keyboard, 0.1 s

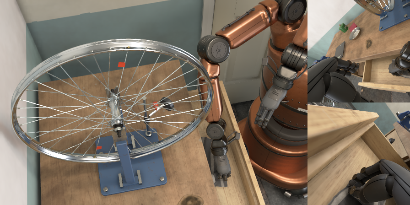R 214 1505 639, 5 100 -4, 16 -5 -99, 0, tips 13 32 104, 20 43 105, 6 45 105, -8 34 55. L 319 1155 713, 0 100 0, 57 0 82, 81, tips 13 10 103, 18 -89 104, 3 -89 105, -11 -90 102. Camera 2245, -4 83 55, 100 5 0

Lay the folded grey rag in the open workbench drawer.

R> f3 i1
